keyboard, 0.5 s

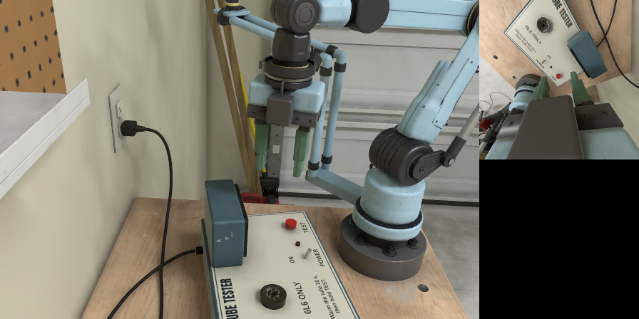R 70 311 573, -1 100 0, -95 0 30, 44. Camera 555, 2 47 88, 100 -4 0

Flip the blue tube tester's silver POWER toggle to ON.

> d71 f92 s6 q21 x44
